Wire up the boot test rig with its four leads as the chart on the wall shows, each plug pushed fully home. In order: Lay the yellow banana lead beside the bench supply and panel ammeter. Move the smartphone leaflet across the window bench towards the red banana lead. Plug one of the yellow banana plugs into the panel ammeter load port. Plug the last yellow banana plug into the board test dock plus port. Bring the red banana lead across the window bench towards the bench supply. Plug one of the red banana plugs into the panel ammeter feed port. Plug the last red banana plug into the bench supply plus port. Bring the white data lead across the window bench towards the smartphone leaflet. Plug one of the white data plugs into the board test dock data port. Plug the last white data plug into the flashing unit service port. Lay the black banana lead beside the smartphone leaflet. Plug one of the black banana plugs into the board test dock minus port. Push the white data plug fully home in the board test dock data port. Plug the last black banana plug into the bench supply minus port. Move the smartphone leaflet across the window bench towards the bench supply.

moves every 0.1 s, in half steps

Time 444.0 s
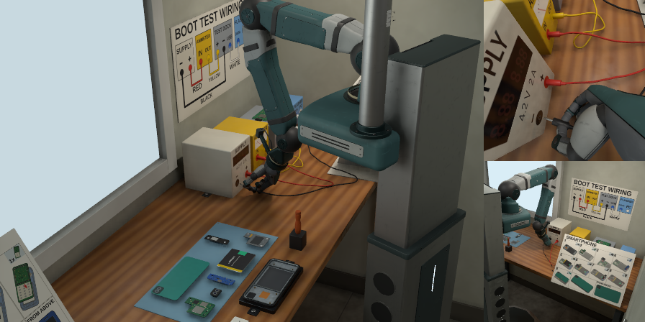C527 R497725653419558491543569559001t518535606i519556608m506545562e509592652

R496502500502502505500
R492502503504502509500
R492502503
R494500503503500504500
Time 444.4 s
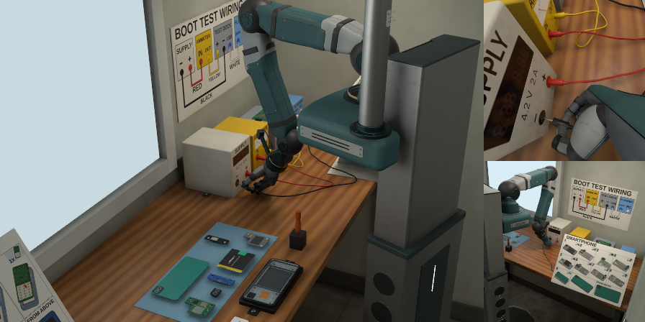C527 R496726653417555493541569560001t518535606i519556608m506545562e508594652

R494500503
R494500503
hold
R496500503
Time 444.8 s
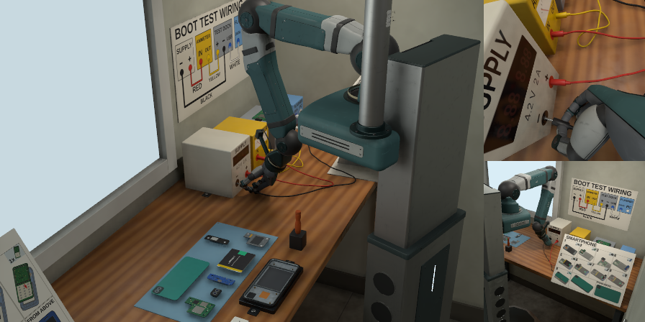C527 R495726654417555493540569560001t518535606i519556608m506545562e508594652

R500498504
R502494505
R503492508500502500500
R500492509
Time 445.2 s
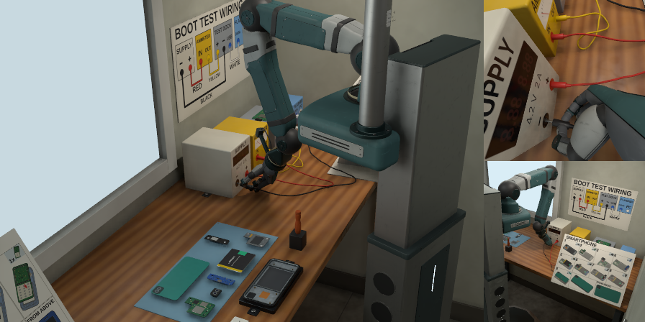C527 R495725655417555494541569560001t518535606i519556608m506545562e508593652

Rt501509496i502491495
Rt501511495i502489494
Rt501513493i502487492
Rt502515492i503486491
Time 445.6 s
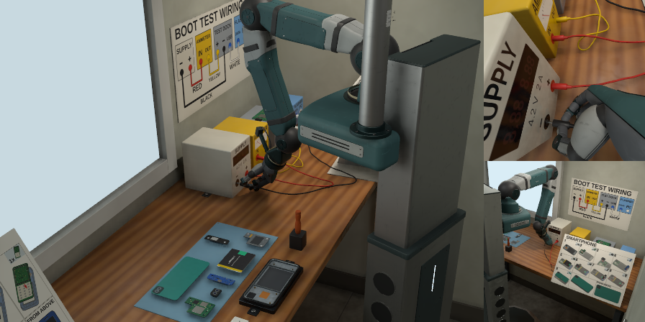C527 R495724655417555494541569560001t517535606i519556608m506545562e509592652

Rt502514493i503486492
R496498503t502515492i502485490
R493500505t502512494i503488493
R489500508t502509496i502490495
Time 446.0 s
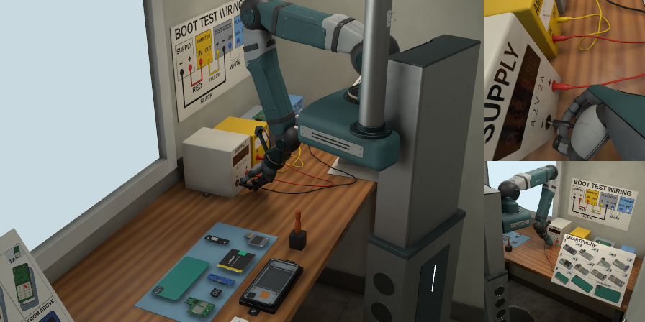C527 R494724656417555494541569560001t517535606i518556608m506545562e509592652

R489500508t502511495i503489494
R489498508t502512494i503487493
R484500509t502514493i500486491
R482500509t504516492i498485490
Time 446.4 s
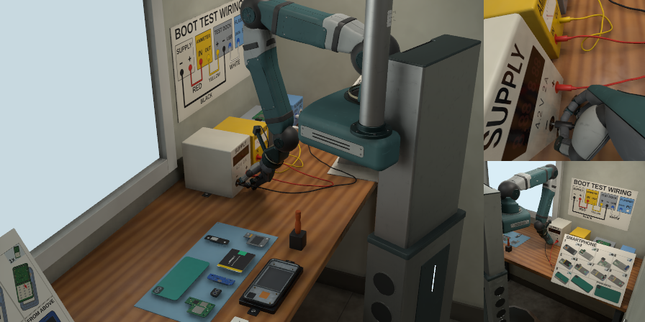C527 R493724657417555494541569559001t515535605i520556609m506545562e509591652

R483500507t505517491i503483488
R482500509
Ri504483488
hold
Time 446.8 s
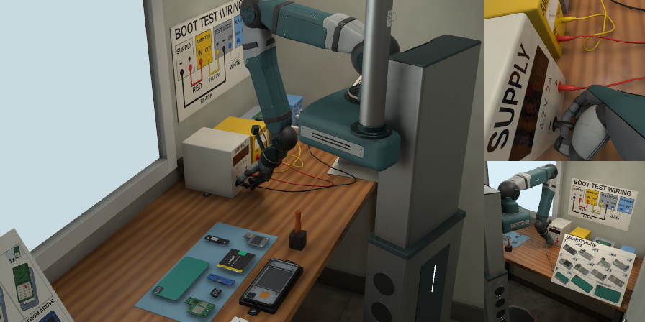C527 R492724657417555494541569559000t515535605i518556609m506545562e509591652

R491502504
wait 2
R491502504
R490502506
hold
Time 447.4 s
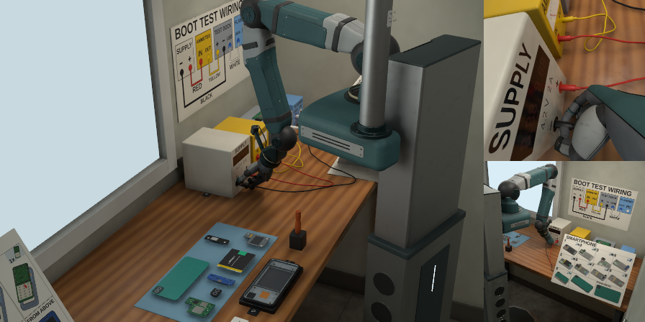C527 R491724657417555494541569559000t514535605i518556609m506545562e509591652

hold
R497502501
R504502497t504513494i503487492
R505502496t501505498i501495497
R504502497t499499500i500501500
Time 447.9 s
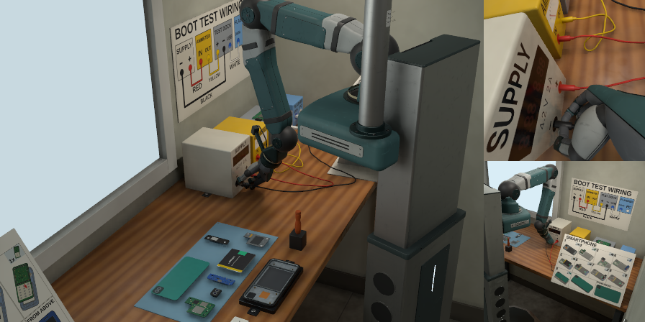C527 R492724657416555494541569560001t515535606i518556609m506545562e509591652

Rt499497500i500503500
Rt499495500i499505500
R501502498t501493501i499509499m500499505
Rt502494500i499506499m500499506
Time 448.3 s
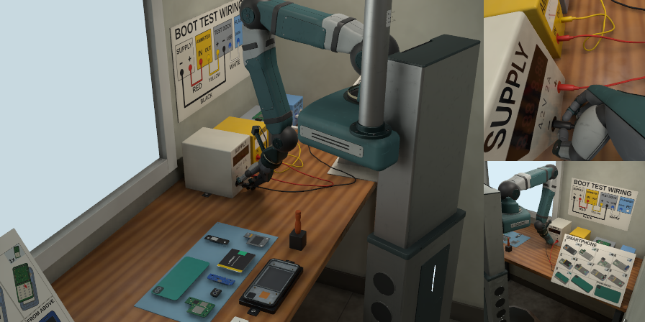C527 R492724657417555494541569560008t514530606i518561608m506545563e509591652

Rt503500500m500499507
R503498499t502502500m500500509
R509490500500502500500m500500510
R518478500500504500500t501500500m499501510
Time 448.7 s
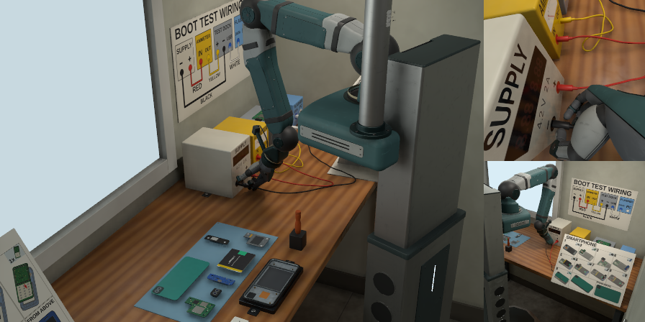C527 R493723657417555494541569559010t517529606i517565608m507543573e509590652

R523466494m499501507
R525458486t500499500i500501500m500500502
R521458482m500500497
R516466483
